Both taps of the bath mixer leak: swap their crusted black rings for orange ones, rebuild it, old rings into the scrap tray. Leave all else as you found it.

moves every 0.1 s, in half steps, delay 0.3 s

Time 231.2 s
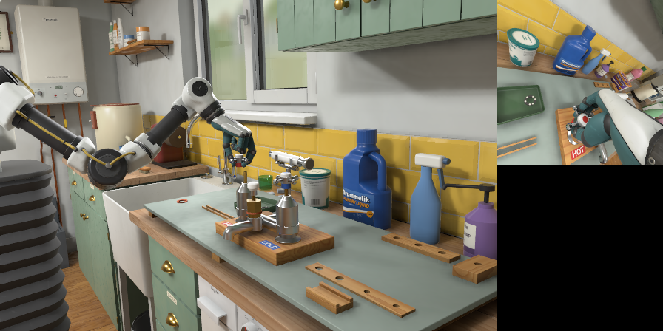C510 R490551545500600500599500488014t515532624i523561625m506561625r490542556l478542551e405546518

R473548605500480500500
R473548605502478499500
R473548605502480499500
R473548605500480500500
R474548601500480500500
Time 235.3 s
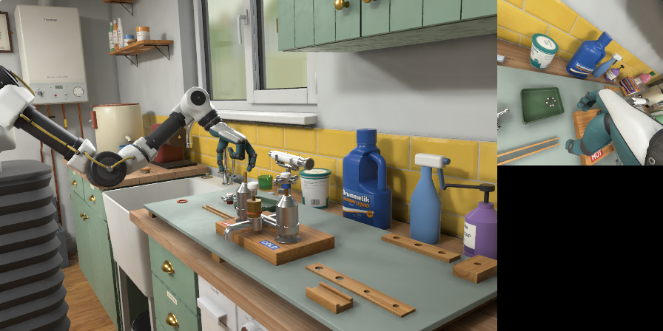C510 R488555554500600500599500489066t515506624i524588625m507587625r490540566l479539559e400549530

R520444395498524501500
R516476413500524500500
R511512437500520500500
R503532465500514500500
R500530487497508499500
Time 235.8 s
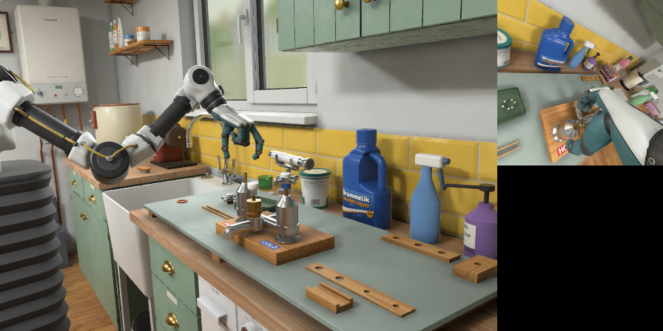C510 R493542529500600500595500470066t515506624i524588625m507587625r490540566l479539559e409542513

R497516499
hold
hold
hold
hold
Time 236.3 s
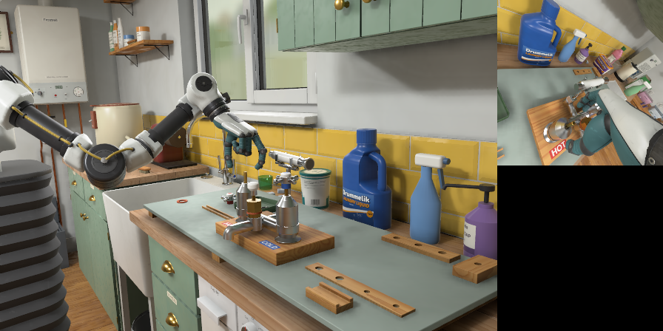C510 R494548522500600499592500461066t515506624i524588625m507587625r490540566l479539559e409543507

R496496501
R496498501
R498508501
R498522501502502499500
R497546499
R497566499
R497574499
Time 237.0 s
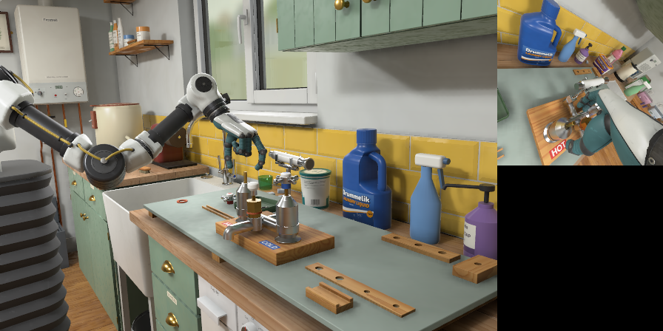C510 R494548522500600499592500461066t515506624i524588625m507587625r490540566l479539559e408543506

R498566501
R496548501
R496530501
R496512501
R498502501
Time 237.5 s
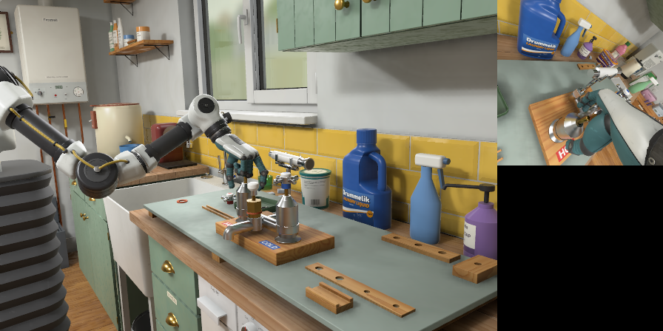C510 R495563522500600500592500461066t515506624i524588625m507587625r490540566l479539559e404548504

hold
hold
hold
Rt500504500i500495500m500495500
hold
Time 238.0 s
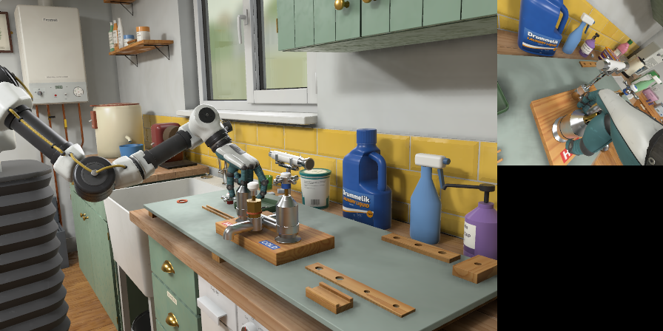C510 R495568522500600500592500461066t515506624i524588625m507587625r490540566l479539559e402550504

Rt500504500i500495500m500495500
Rt500504500i500495500m500495500
Rt500504500i500495500m500495500
Rt500504500i500495500m500495500
Rt500504500i500495500m500495500
Rt500504500i500495500m500495500
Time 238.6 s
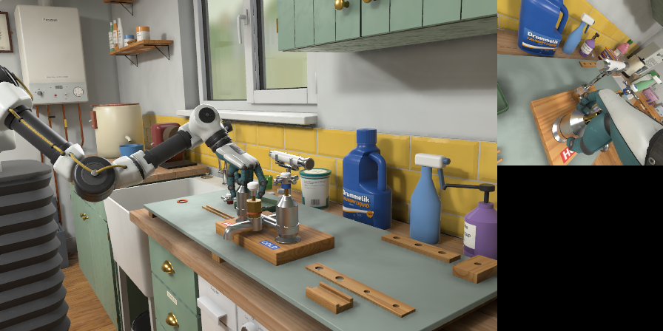C510 R495568522500600500592500461054t515512624i524580625m506580625r490540566l479539559e402550504

Rt500499500i500495500m499500500
Rt500503500i500499500m500499500
Rt500511499i499497500m500496499r500500498l500500499
Rt501518497i499494499m500492498r500500497l501500497
R496490501t501518497i499492499m500492498
R496480501t501518497i499490498m500490498r500500497l501501497
R496462501i499489498m500489497r500500497
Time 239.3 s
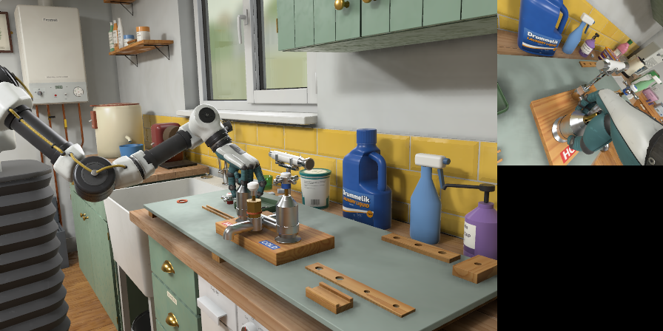C510 R495568522500600500592500461046t515514625i524575626m506576625r490540565l479539559e402550504

R498440501l500500498
R498424501t501518497i499490498r500500497l500500498
R496418501
R496418501r500501497l500501498
R496416499
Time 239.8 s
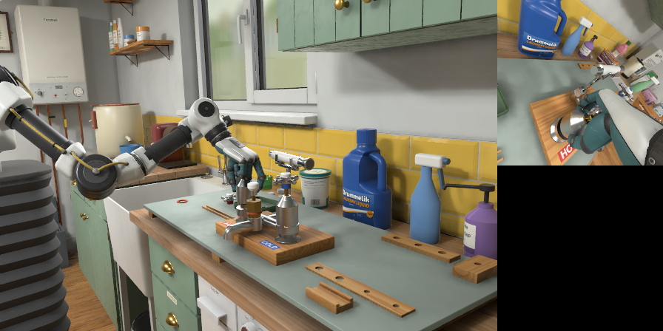C510 R495562522500600500592500461044t515516624i524574626m506575625r490540561l479540555e404548504

R487430506
R473452521r500501499l500501498
R452490541
R436524555
R423552561r499501499
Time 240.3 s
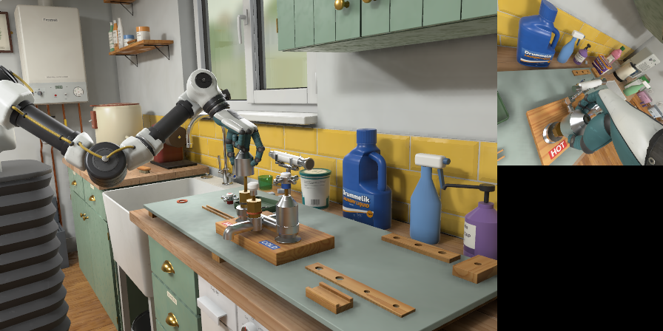C510 R494544522500600500592500461044t515516624i524574625m506575625r490541557l479541553e410541507

R420560564
R422560563
R422560565
R422562565
R422562565
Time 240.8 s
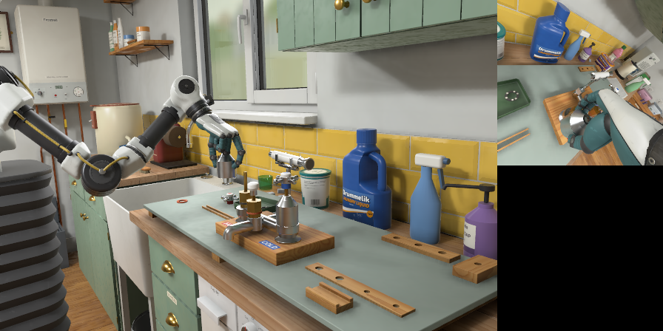C510 R480550535500600500592500461044t515516624i524574625m506575625r490542556l478542551e401551515

R428560557
R442562546
R459562530
R480564515
R493562504
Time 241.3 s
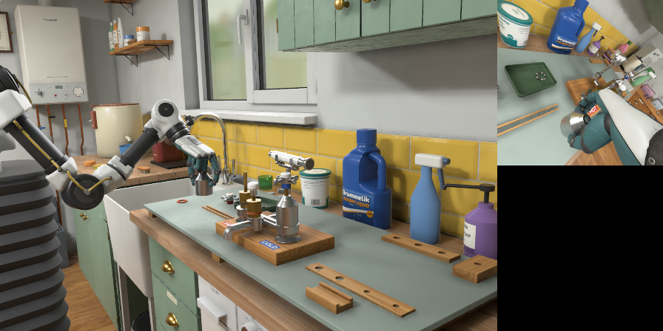C510 R463565550500600500592500461044t515516624i524574625m506575625r490542556l478542551e382563528

R498556501
R498542501
R498526501
R496512501
R496504501
